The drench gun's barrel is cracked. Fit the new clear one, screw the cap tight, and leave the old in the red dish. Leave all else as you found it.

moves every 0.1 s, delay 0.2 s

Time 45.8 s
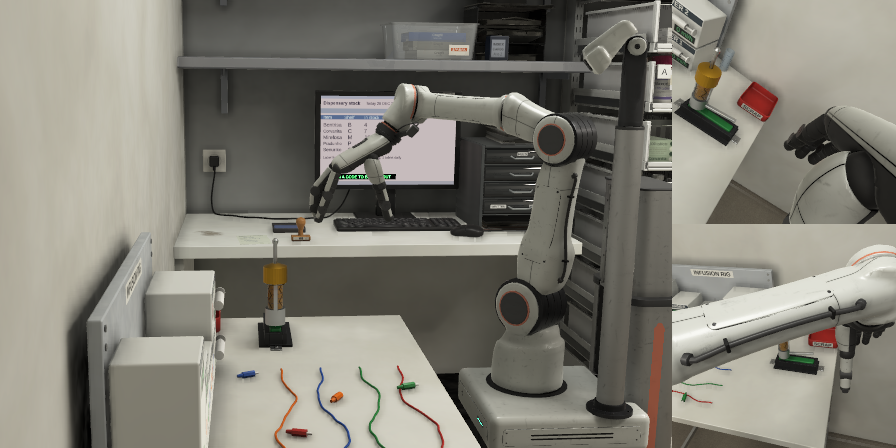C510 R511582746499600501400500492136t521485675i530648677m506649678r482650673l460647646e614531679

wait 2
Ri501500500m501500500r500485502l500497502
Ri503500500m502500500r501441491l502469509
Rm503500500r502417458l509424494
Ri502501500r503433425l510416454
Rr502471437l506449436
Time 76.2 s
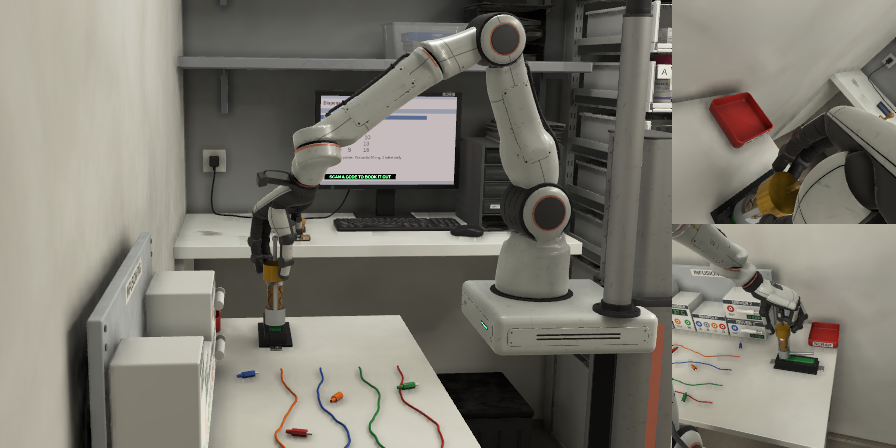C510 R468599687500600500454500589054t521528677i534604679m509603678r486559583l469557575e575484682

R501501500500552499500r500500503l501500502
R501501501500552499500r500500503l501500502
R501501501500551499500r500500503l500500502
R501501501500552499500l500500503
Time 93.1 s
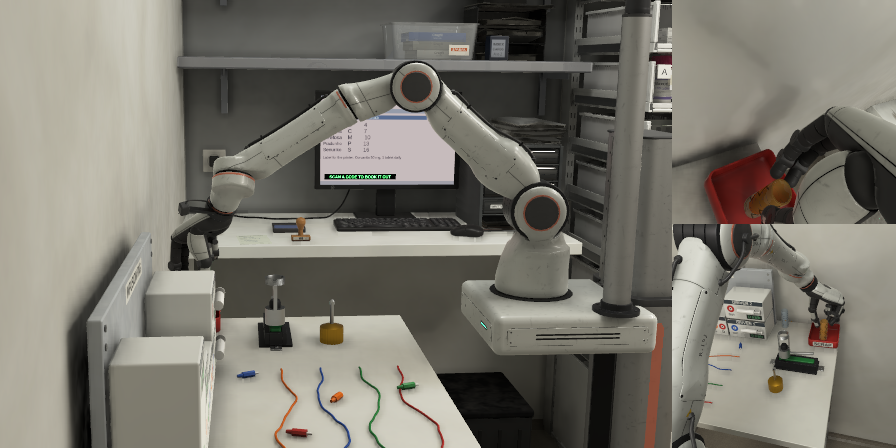C510 R422618713500600500434500576034t522538677i534593678m509594678r487560580l469559573e540507691

R501491501t500495500i500505500m500504500r499498507l501500505
R501481500r499499506l500500504
R500473492498499501500l500500502
R497470480496499503500t500499500r500500503l500500502
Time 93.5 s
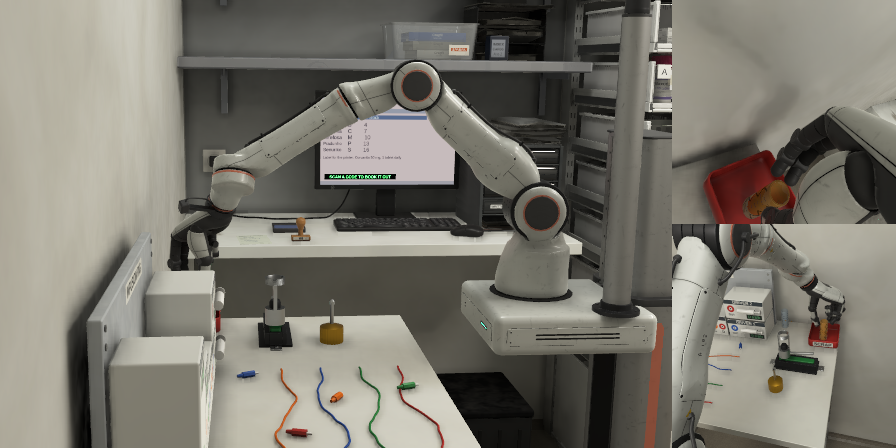C510 R422615713500600500434500576040t522536677i534597678m509597678r486557590l469557581e540506691

R495478468493499505500r500500502l501500502
R493490459491498506500l501499501
R492498454490497507500l501499501
R491501453490498507500
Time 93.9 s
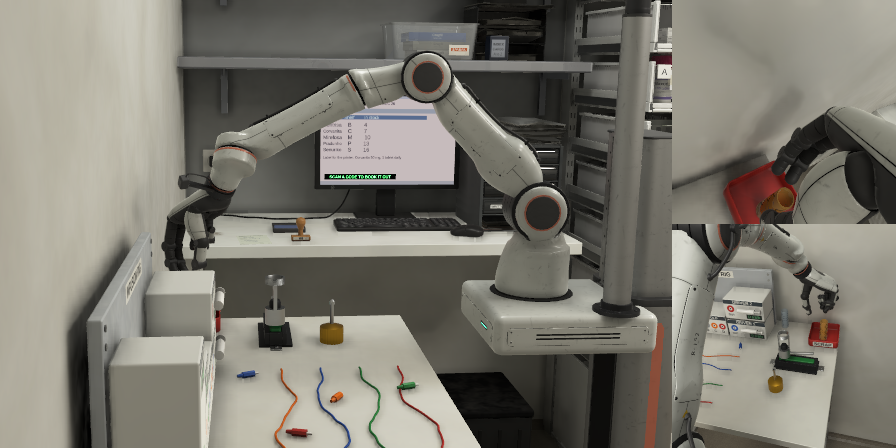C510 R420605703495600493433502574044t522534677i534599678m509599678r486557594l469557583e544502689

R492502457491499506500
R492503459492499505500
R493503466495499504500
R493504471496499503500
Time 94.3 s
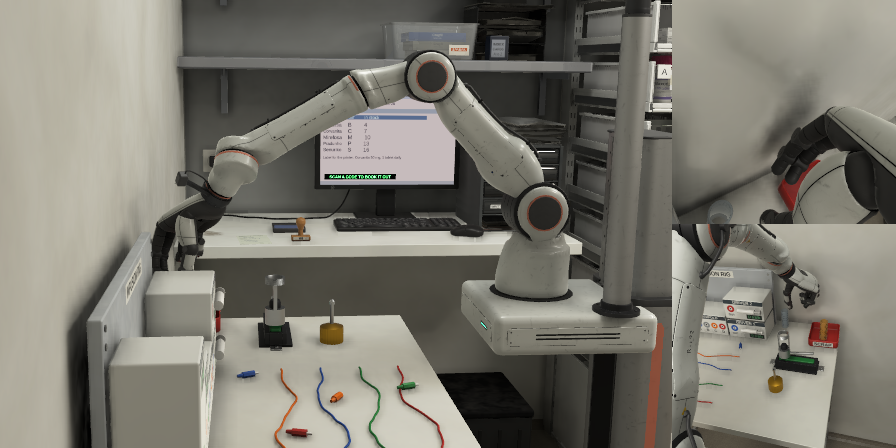C510 R415606682486597479431505572044t522534677i534599678m509599678r486557594l470556584e545502685

R494503479
R496502484498499501500
R499501492
hold
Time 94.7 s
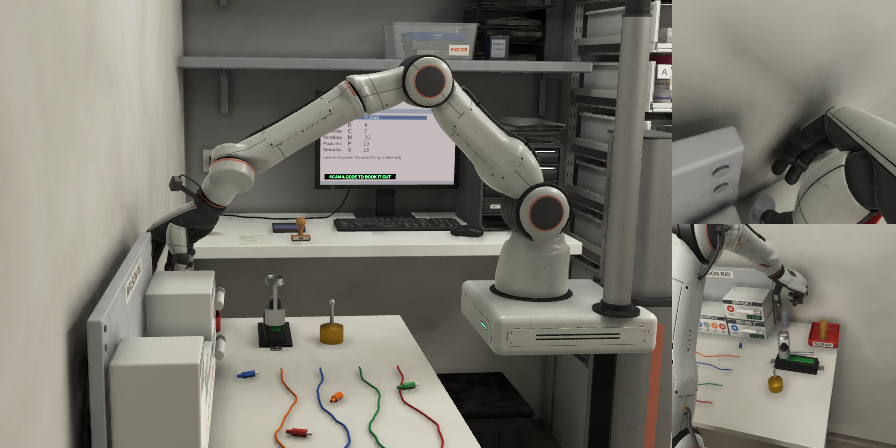C510 R411608670483595475430506571044t522534677i534599678m509599678r486557594l470556584e543504681

hold
Ri500501500
R501499500t500502500i500498500m500498500
R502501500499506500500t500503500i500499500
R503504500497512499500t500507499i500497500m500496499r500500497l500500498
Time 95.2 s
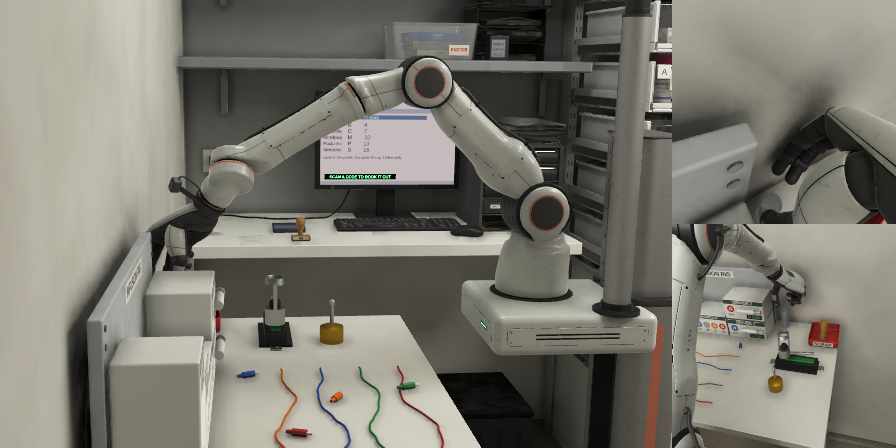C510 R411608668482595474430506571044t522534677i534599678m509599678r486557594l470556584e543504680

R503508500497512499500t500501500i500499500m500499500r501500500l500500501
R501511500498509499500r500500501
R500514501m500501500
R500514501500501500500
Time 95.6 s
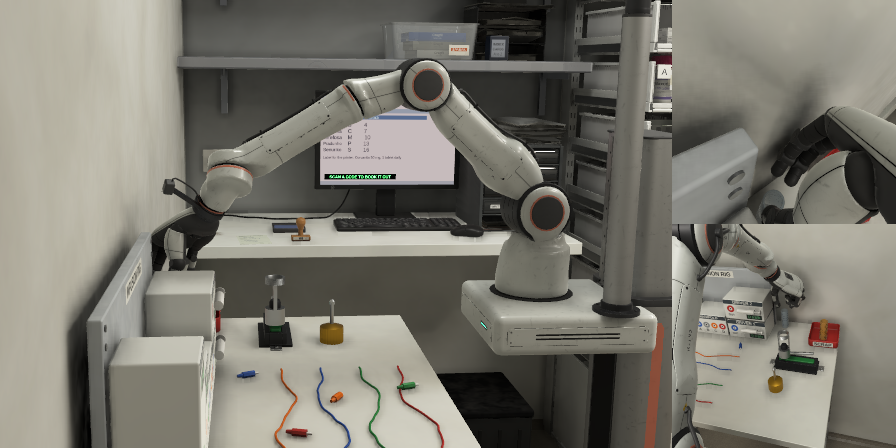C510 R412610668479594473441510580037t522538676i534596678m509596678r486557593l470556584e542506679

R501513501
R502511500
R501508501
R501506501t500502500i500498500m500499500
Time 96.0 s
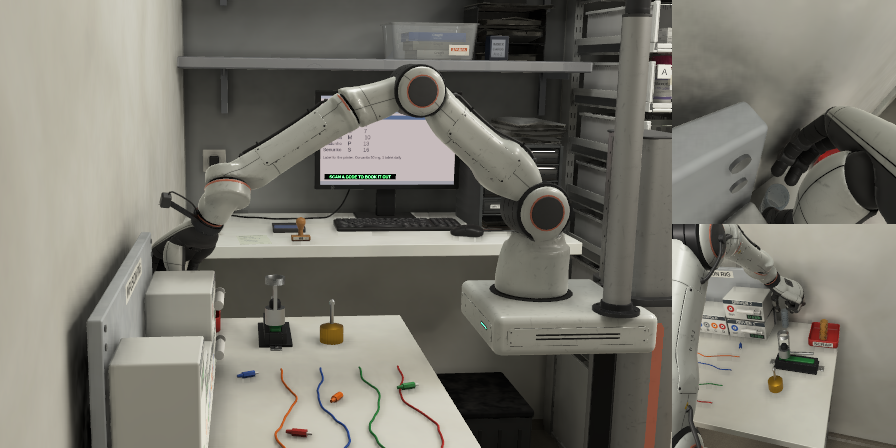C510 R411617668479594473443510581038t522537677i534596678m509596678r486557594l470556585e539509678

R501503501t500507500i500493500m500493500
R501501500t500512500i500488500m500488500
Rt500502500i500499500m500499500
Rt500505498i500499499m500499499r500500498l501500498
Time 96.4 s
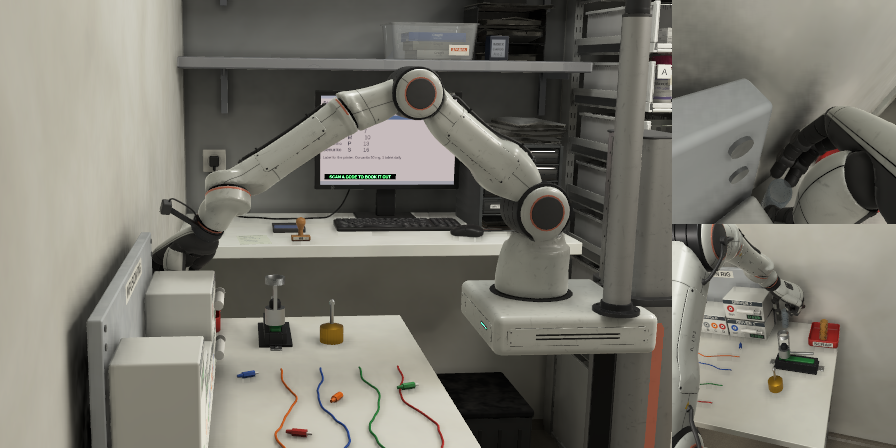C510 R411619668479594473443510581029t522541677i534592678m509592678r486557594l470556585e538510678

R501500501t501510497i499498499m500498498r500500496l501500496
Rt501511497i499495499m500495498r500500496
R502499501i499494499m499494498r500500496l501501496
R503492502t500506499i499496499m499495499r500500496l501501496
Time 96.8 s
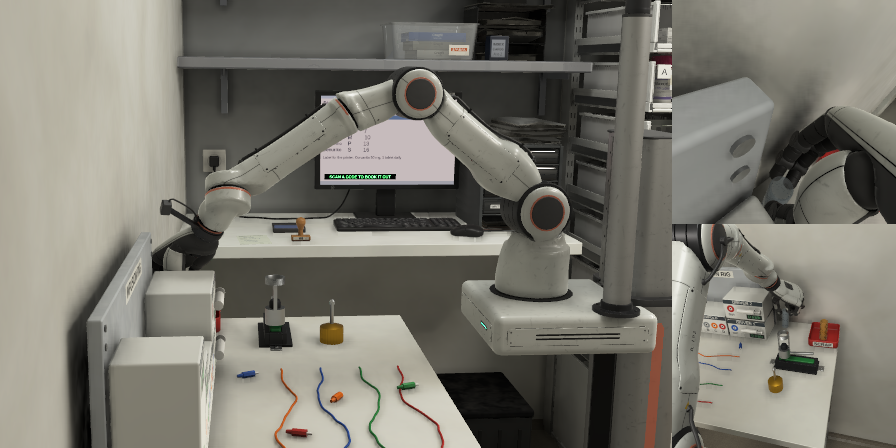C510 R411619668479594473443510581025t522544676i534590678m509591678r486557591l470556582e538510678

R504483504r500500496
R508471508m500496499r500501496l500501497
R514463511r500501496l500501497
R520458513501500500500
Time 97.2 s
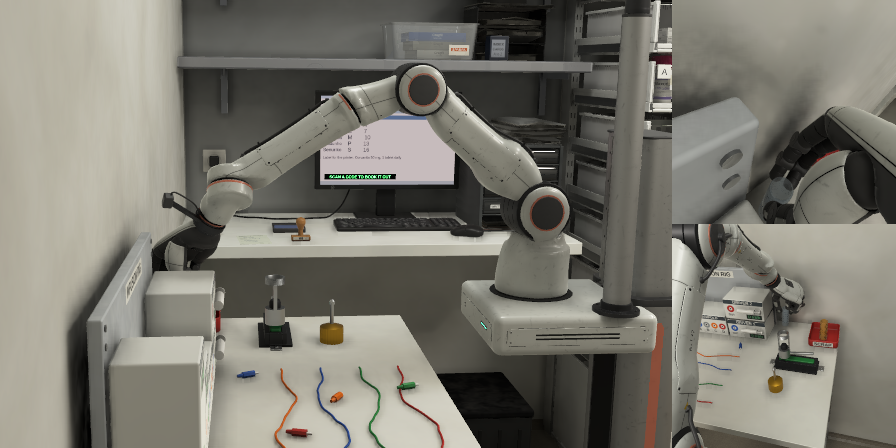C510 R412615669479594473443510581024t522544676i533589678m508590678r486557586l470557578e540508678

R525458514502499499500t500509498i500496499m500496498r499501497l500501497
R527459514502498499500t500510497i500495498m500495498r499501497
R529458515502498499500t501511497r500502498l500501498
R531460515502499499500t501511497i499494498m500494498r500502498
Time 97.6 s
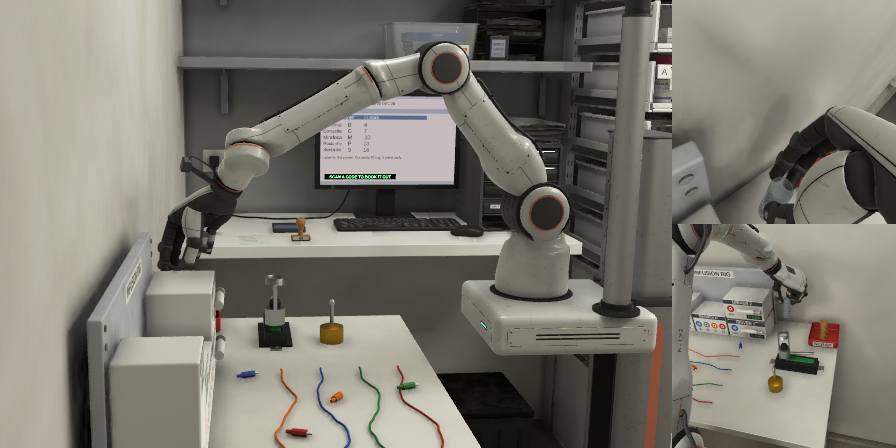C510 R421597675479594475442508581024t521544676i533589678m508590678r486558582l469559574e551498681

R533463514503499499500
R538468511504498499500r499502499
R544475509504497499500
R547485506505496499500
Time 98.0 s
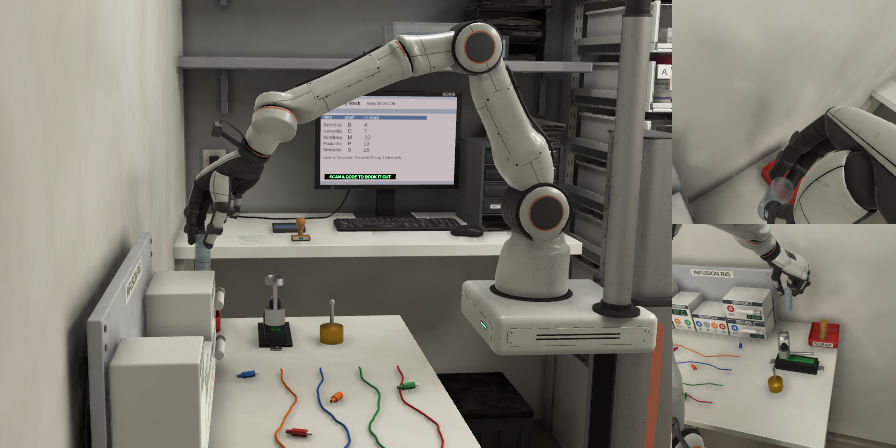C510 R435581681479595478441505580023t521545676i534589677m509590678r486560580l469559573e567488684

R550491504506496499500
R548496502506497498500
R545500501505497498500
R534506500504498498500
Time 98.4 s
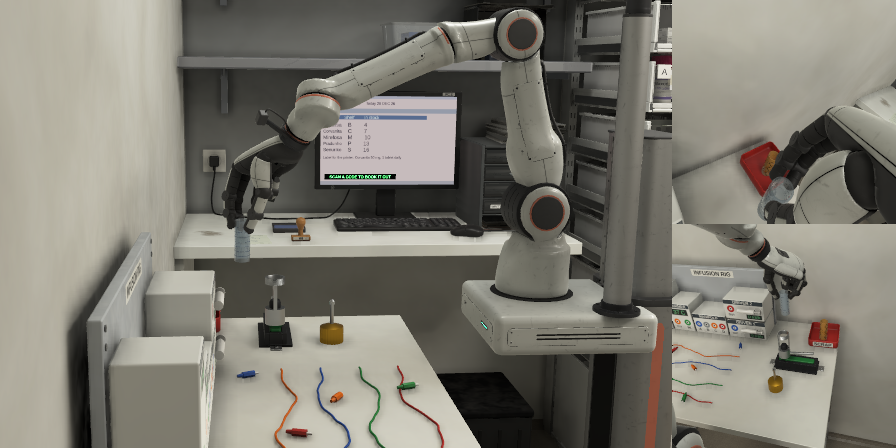C510 R456575683480597485437499577023t521544676i534589677m509590678r485561580l469559573e587481687

R524512500504498498500
R512515499503499499500
R505514499502499499500t501510498i499495499
R501508499t501507498i499496499m500496498
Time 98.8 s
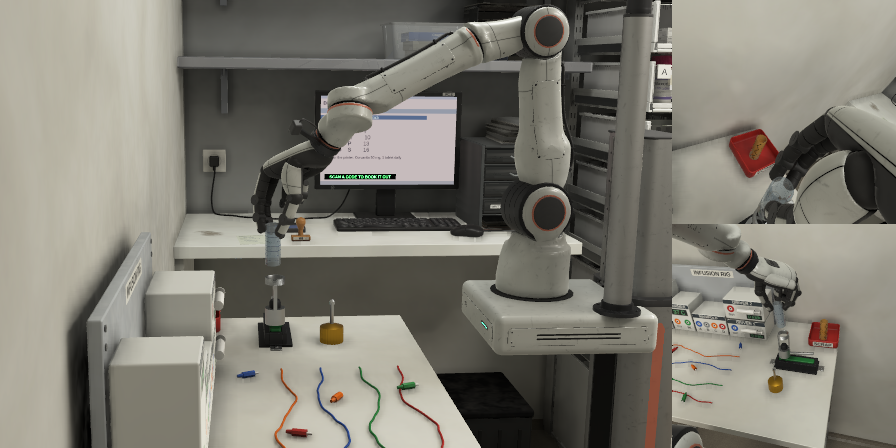C510 R469578684481598491434495575023t521544676i534589677m509590678r485561580l469559573e600480689

R501503500501500499500
hold
Rm500496499
hold
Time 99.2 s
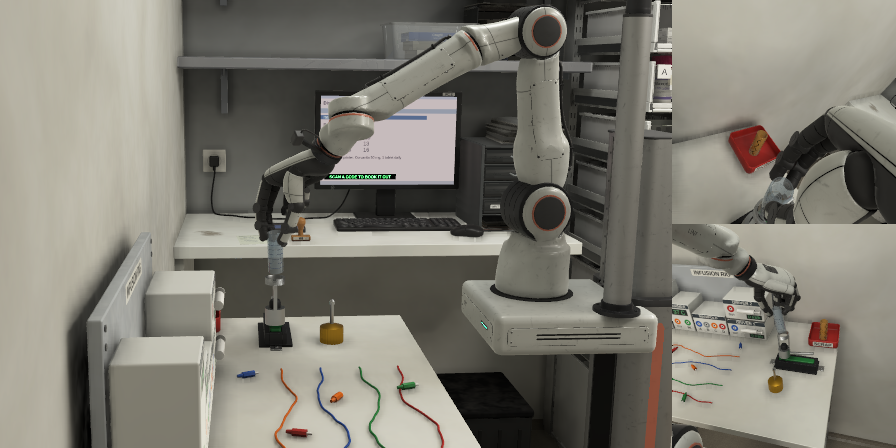C510 R469581683482598492434494575024t521544676i533589678m509590677r485561580l469559573e598480688

R500501501501500500500
R499503502502500500500
R499504503503500500500
R499504503503501500500
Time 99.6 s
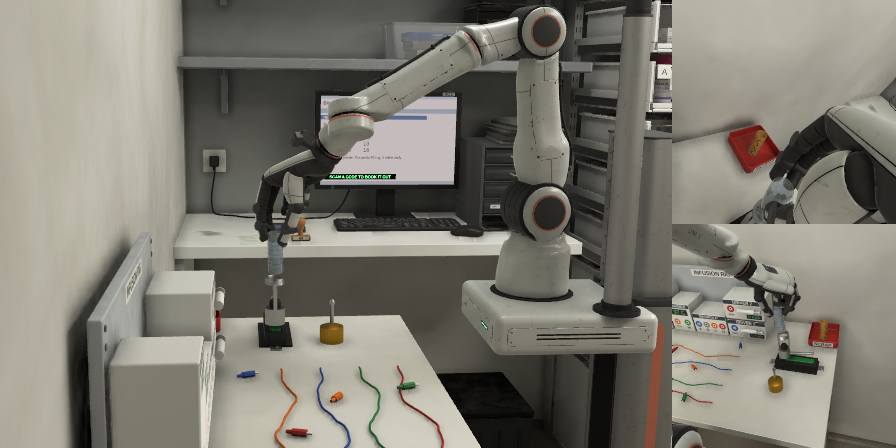C510 R469582684482598493434493575024t521544676i533589678m509590678r485561580l469559573e598480688

R500504502
R500505501
R501504500
R501502499
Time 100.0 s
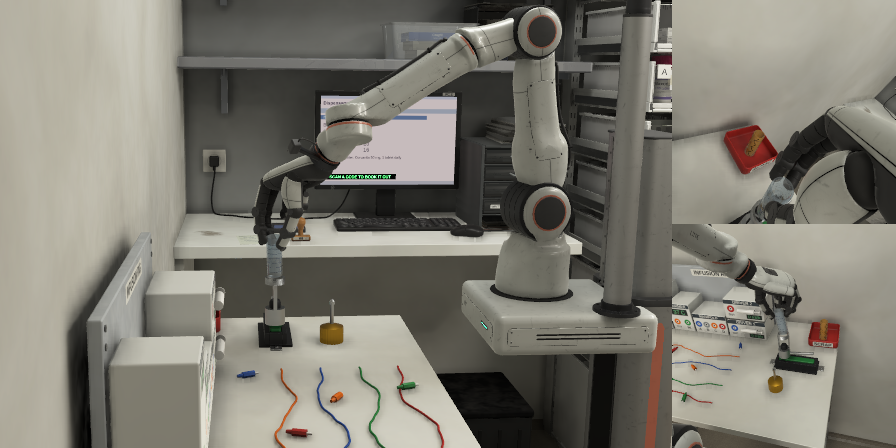C510 R469584685482598497435491575024t521544676i533589678m509590678r485561580l469559573e596480688

R501502499499500500500
R501502502496500500500
R501501505494500500500
R501500507493500500500t501509498m500495498
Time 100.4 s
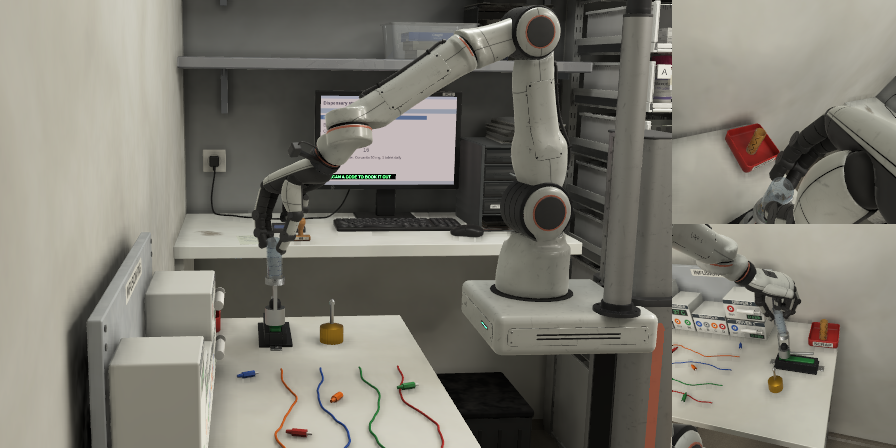C510 R469586684482598495435492575024t521544676i533589678m509590678r485561580l469559573e595480687

R500500507492500500500t501508498
R500501507493500500500
R501502507494500500500
R501502506495500500500
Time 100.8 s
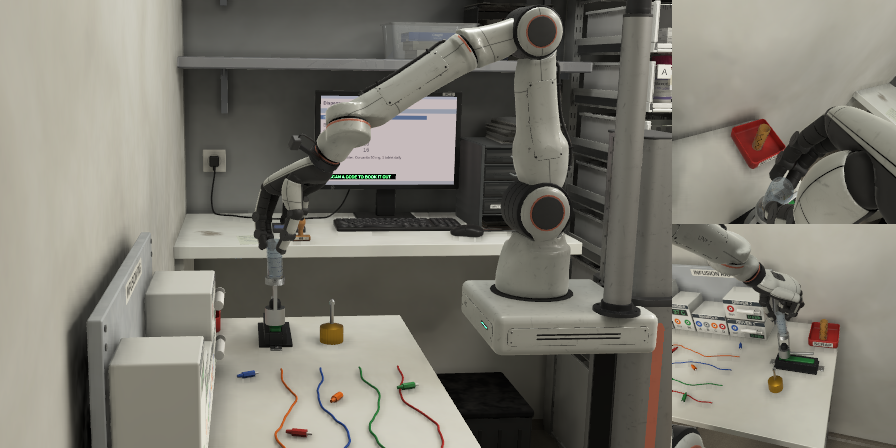C510 R469586686483597485434500576024t521544676i533589678m509590677r485561580l469559573e597480688

R501503505496500500500
R500504503497500500500
hold
R501500501
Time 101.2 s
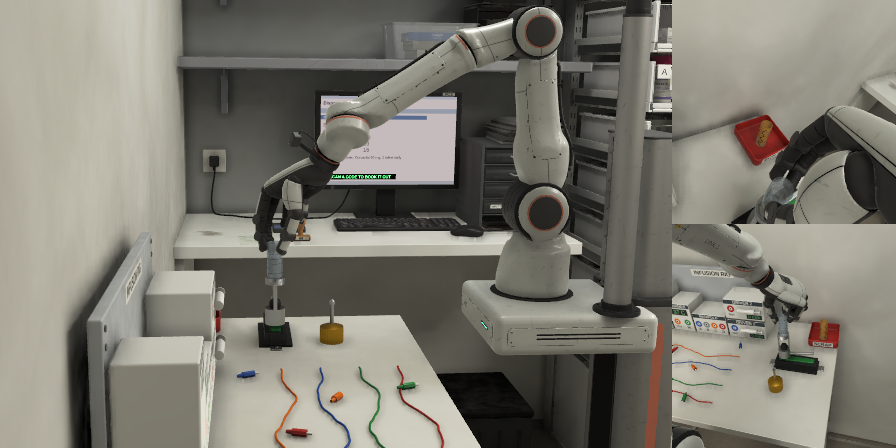C510 R469588688483596478434506575024t521544676i533589678m509590677r485561580l469559573e597480689

hold
hold
R501508500
R501516500
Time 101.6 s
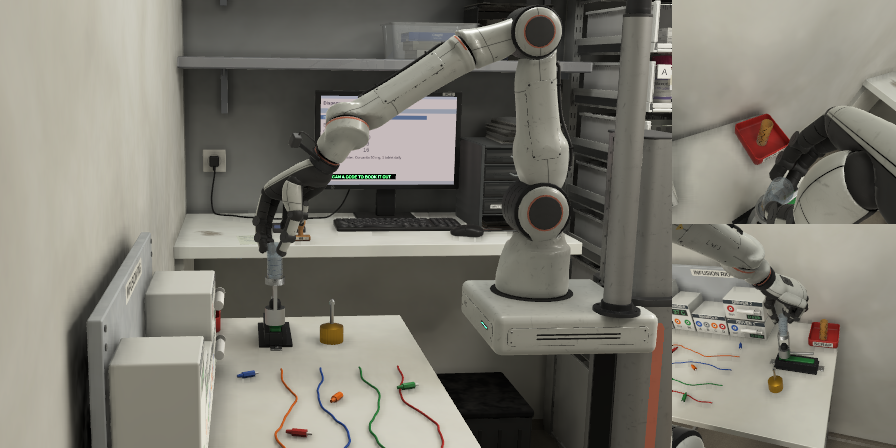C510 R469588688483596477434506575024t521544676i533589678m509590677r485561580l469559573e597480689

R501519500
R500516501
R501513501
R501510501
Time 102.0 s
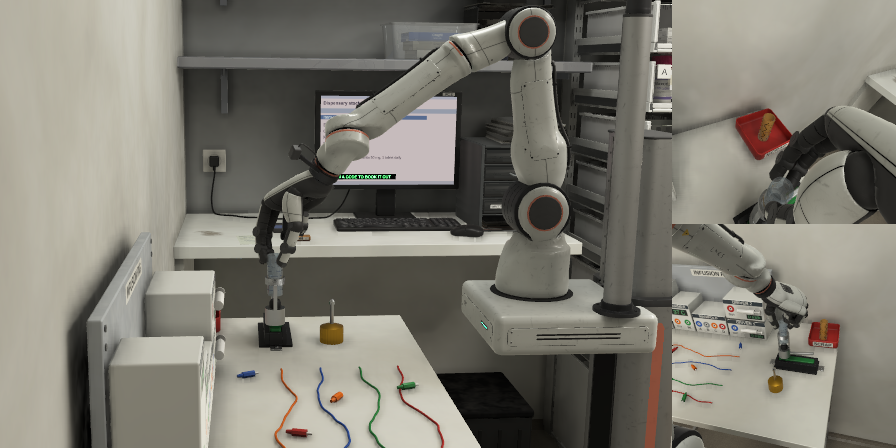C510 R469595688483596477434506575024t521544676i533589678m509590677r485561580l469559573e594480689

R501507500
R501506501
R501506501
R501507500t501510498
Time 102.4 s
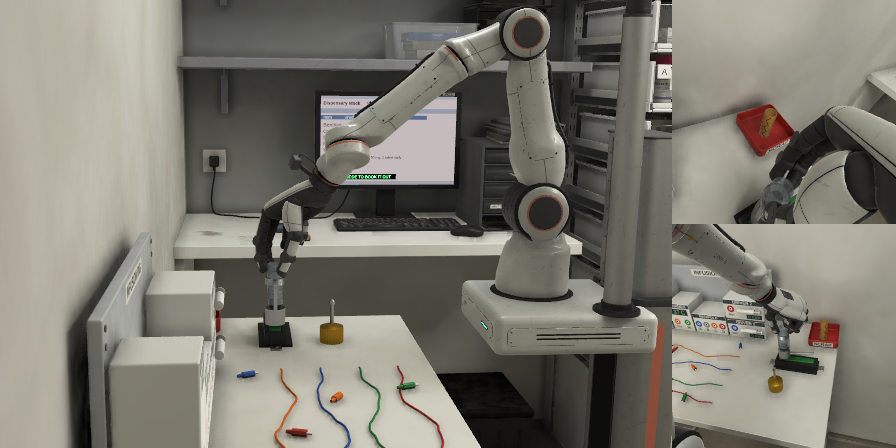C510 R469599688483596477434506575024t521544676i533588677m509590677r485561580l469559573e591480688

Rt501512498
Rt501514497i500496499
hold
hold
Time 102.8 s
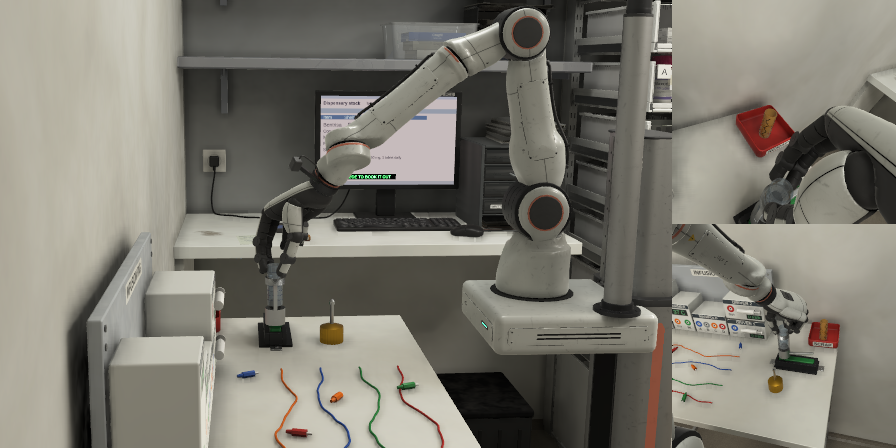C510 R468599688482596478434505575024t521543677i533588677m509589676r485561580l469559573e591480688

R500500500500500500500t501513497
hold
hold
hold
R501499500500500500500
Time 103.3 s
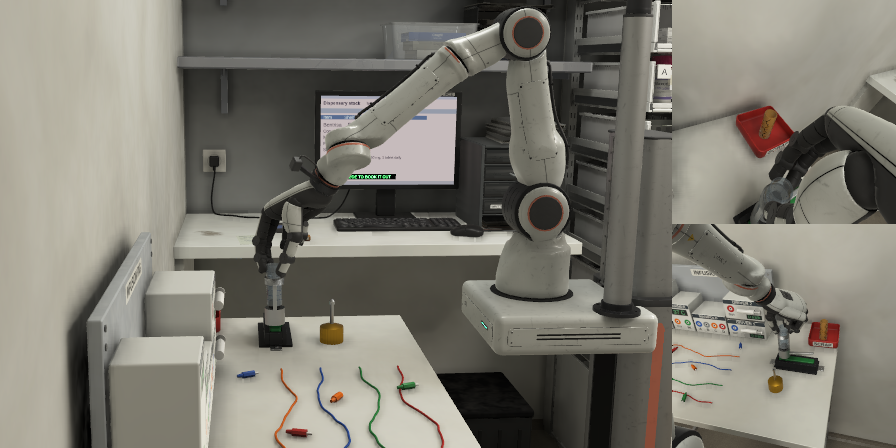C510 R468599688482596478434505575023t522544677i534588678m509589677r485561580l469559573e591480688

hold
R500500501
R500500501
hold
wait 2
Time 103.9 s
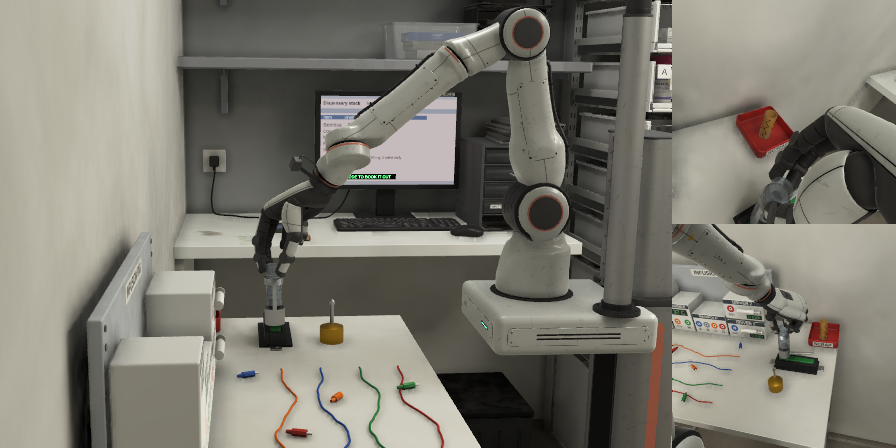C510 R468599688482596478434505575023t522544677i534588678m509590677r485561580l469559573e591480688

hold
Rr500501500
Rr501501500l499500500
Rt501508498i499496499m500497499
Rt500502500i500499500m500499500r501500500
Rt500499500i500501500m500501500r500499500
Rt500499500i500501500m500502500
Rt500499500i500502500m500502500r499500500l501500500
Rt500498500i500503500m500503500
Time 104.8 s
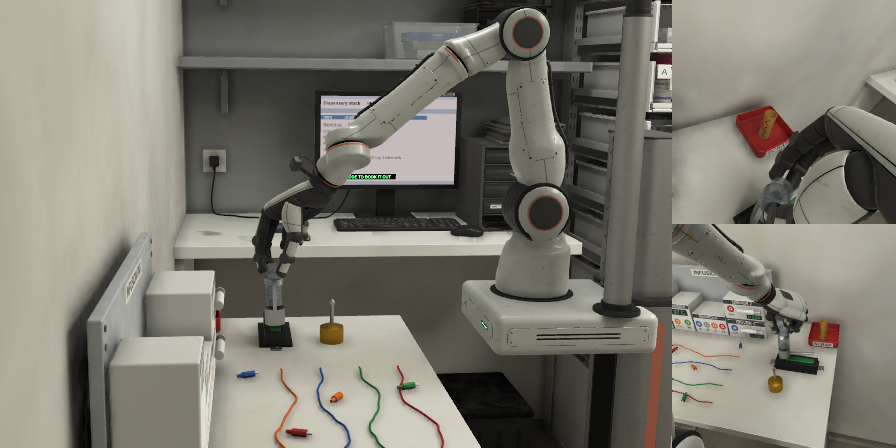C510 R468599688482596478434505575026t521542677i534589678m509590677r487561580l468559572e591480688

Rt500497500i500503500
Rm500501500
hold
Ri500501500r500497504l500500503
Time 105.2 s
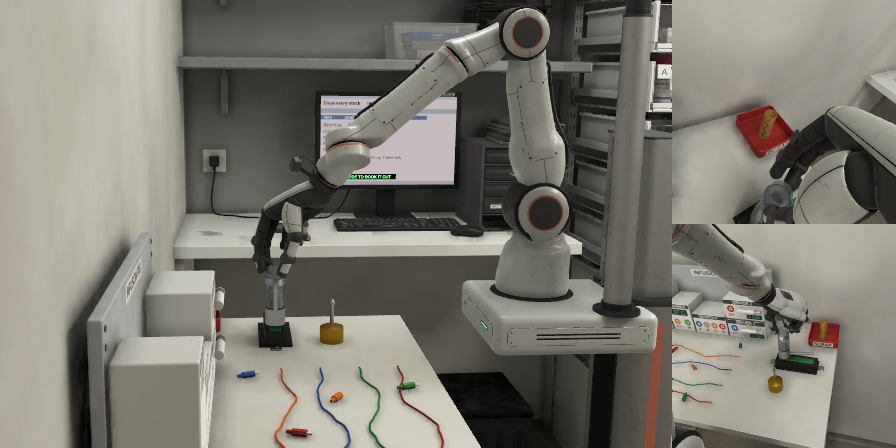C510 R468599688482596478434505575032t521539677i534593678m509593677r486561580l468559573e591480688

R500497500501500499500t500498500i500503500m500503501r500498504l501497507
R500492500505501495500t500492500i500509500m500508501r500498509l501498504
R501486498510501491500t500487500i500513500m500514500r500499507l501498506
R504480497513500489500t500489500i500511500m500511500r500500505l501499506
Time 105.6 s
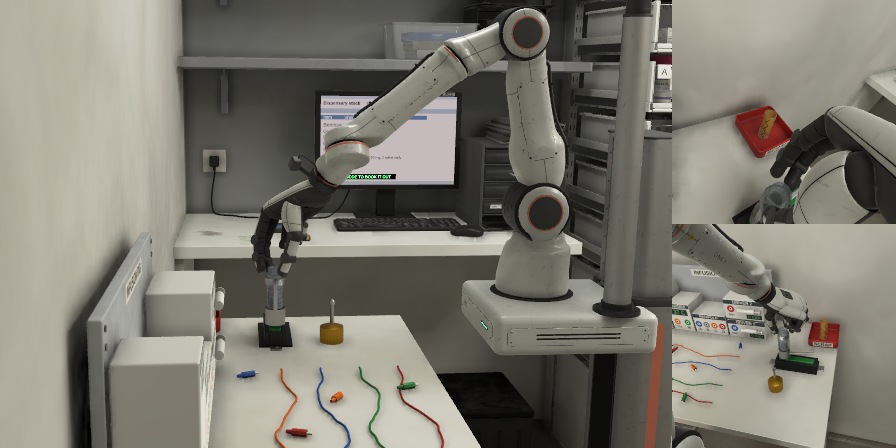C510 R468598688484597480434505575036t521538677i534595678m509595678r486559584l469557577e591480688

R510478497513500490500r500500503
R527482500510502492500r500500503
R544490502505504495500l501500501
R553496504502505498500r500499502
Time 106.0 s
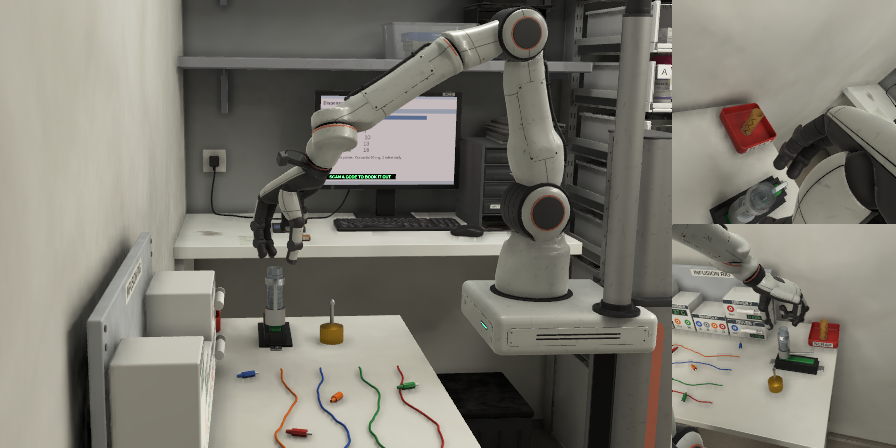C510 R472590688497600497436500577061t521526677i534608678m509608678r486558591l469556584e589481687

R552502504501505499500
R541517504500503499500
R528530503500502499500
R515537502
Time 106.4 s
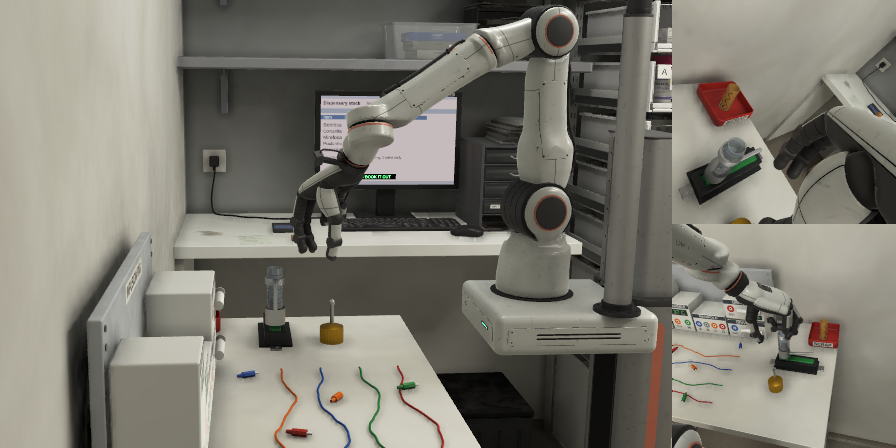C510 R493590689499600501442499581061t521525677i534608678m509608678r486557594l470556584e604479690

R504535501
R501528500
R501521500
R501510500
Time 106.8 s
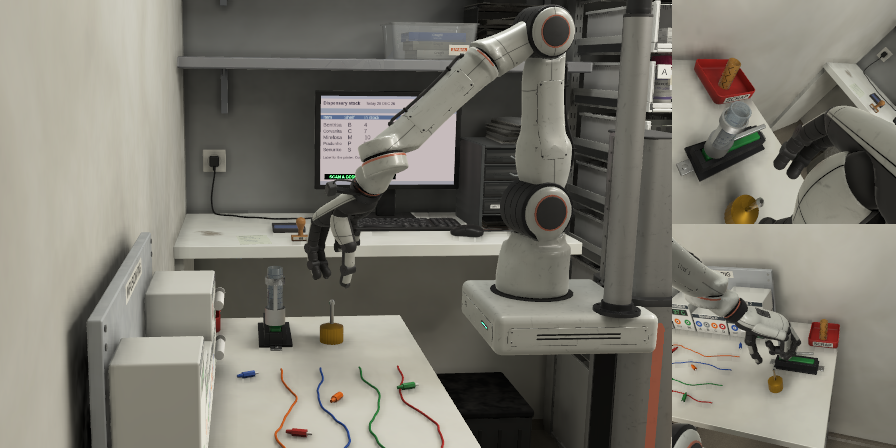C510 R499605690500600501443499582061t521525677i534608678m509608678r486557594l470556584e602479689

hold
hold
R500511501t500504500i500497500m500497500
R500524501t501506499i499498500m500498500
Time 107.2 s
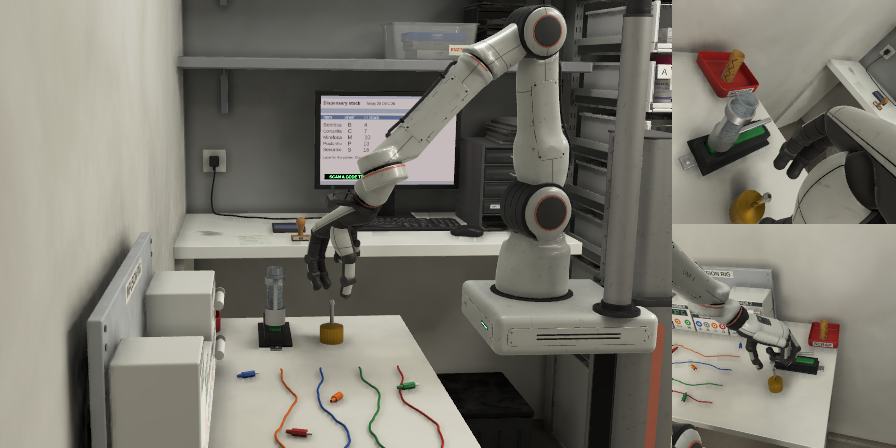C510 R499609690500600501443499582061t521525677i534608678m509608678r486557594l470556584e598480688

R500534500t501516497i499493499m500493498r500501497l500500497
R500538500t500503500i500498500m500498500r499500500l500499500
R500536500t500509499i500494499m500494499r500500498l500500498
R500530501t499496501i500499500m500499501r500500502l500500502
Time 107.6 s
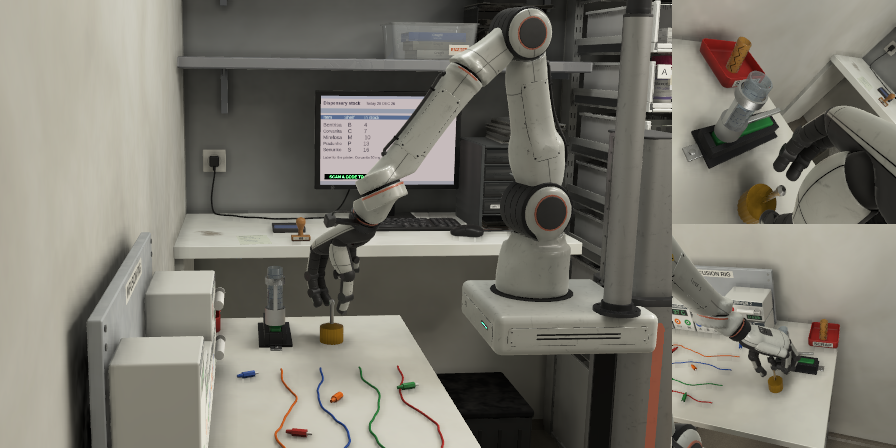C510 R498621690500600501443500582045t522536675i533603677m509603677r486557592l470556583e590481686

R500521501t500501501i500494501m500494501
R501514501t500497501i500502501m500501501
R501508500t501514497i499496499m500495498r500500498l501500499
R501502500499500500500t503530492i499489497m499489496r500500496l501501496
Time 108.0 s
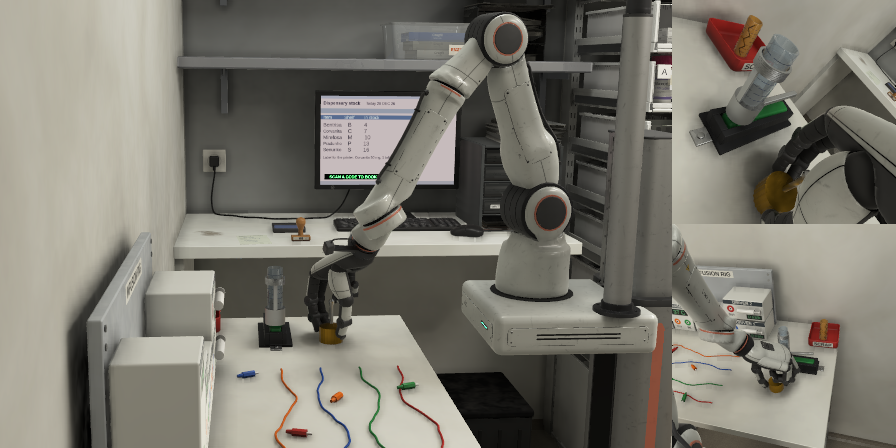C510 R498633690500600501443500582044t521534677i534600678m509600678r486557594l470555585e578484682

Rt504539487i498482495m499483494r500500496
Rt503536487i498482495r500500496l501501496
R500497501t503537487i498479495m500480493r500500496l501501497
R500488501r500500496l501501497
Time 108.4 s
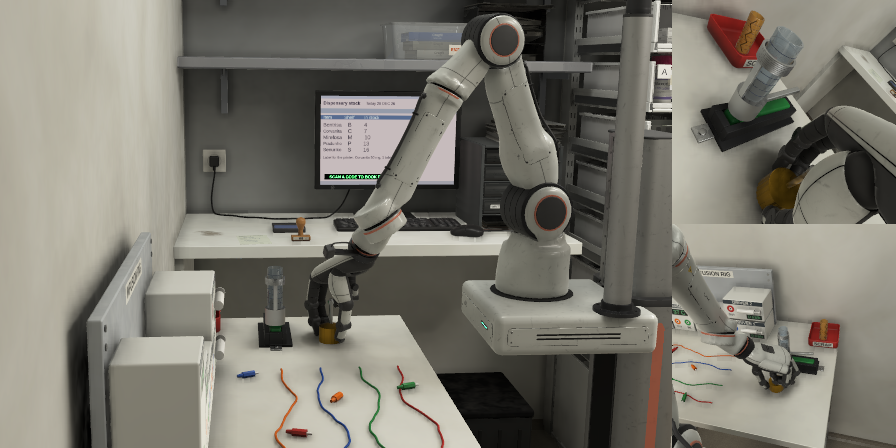C510 R498634690500600500443500582040t522538676i534600678m508600677r486557590l470556581e576484682

R500477500r500501496l500501497
R500465500r500501496l500500497
R500455501r500501496l500501497
R500448501
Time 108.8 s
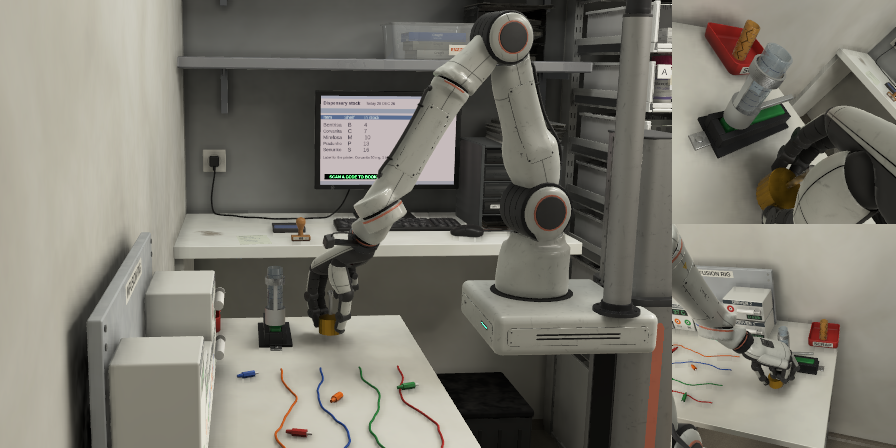C510 R498628690500600500443500582040t521538676i534599678m509599677r486558585l470558577e581483683

R500447500r499501497l500501497
R500447500
R498448500t504538487r499502498
R490453499501495500500
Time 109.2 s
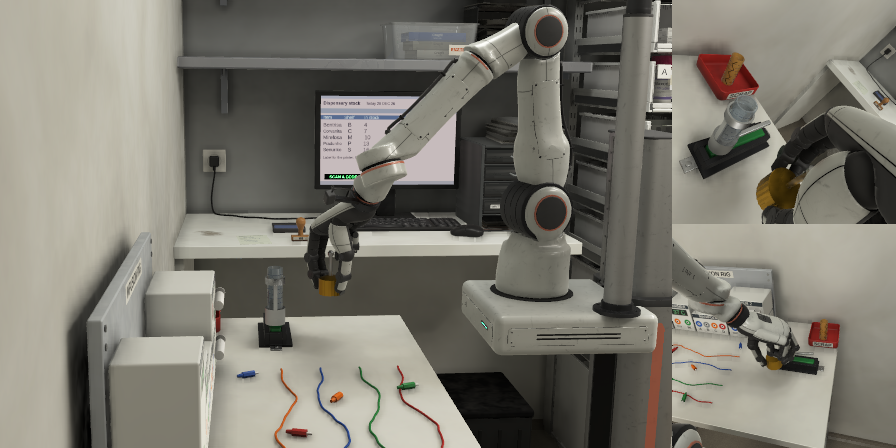C510 R498605690500600500443500582040t521538676i534599678m509599677r486559581l469559573e599480688

R480463498501490500500
R470479498501486499500
R464492497501484500500
R462499496502482501500
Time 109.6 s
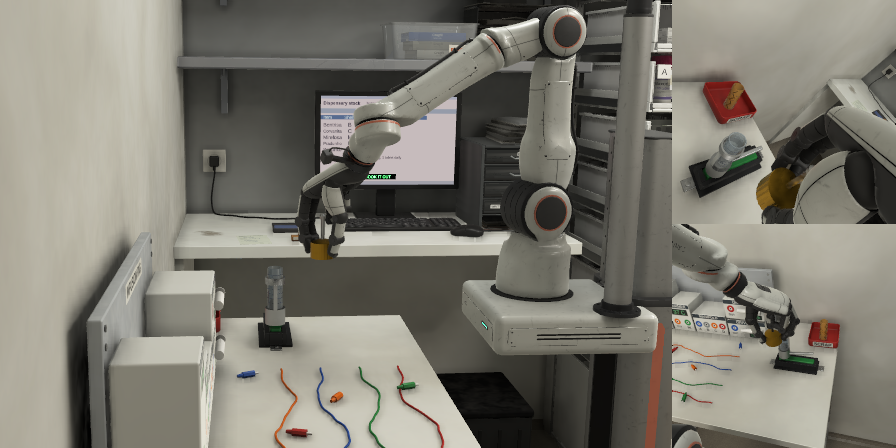C510 R492587689500600501435499576040t521538676i534599678m509599677r486560580l469559572e608480691

R464501496502483501500
R466502497501484502500
R471506497501486502500
R484509498502492502500
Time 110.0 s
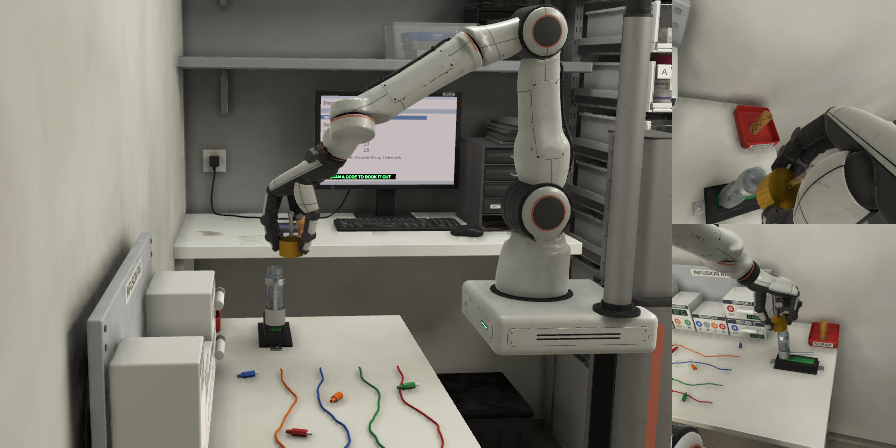C510 R476587687500600504417498556040t521538676i534599678m509599677r486560580l469559572e599480689

R495511498502497503500
R501508499
hold
hold
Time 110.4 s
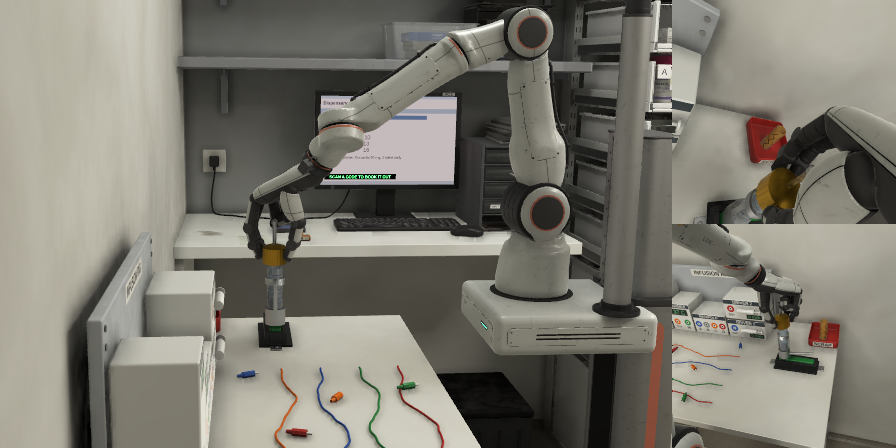C510 R469591687498600506412495547040t521538676i534599678m509599677r486560580l469559572e592480688

Rt505538487r500501499
R501500500501500500500
R501505500503500501500
R501511500504500502500
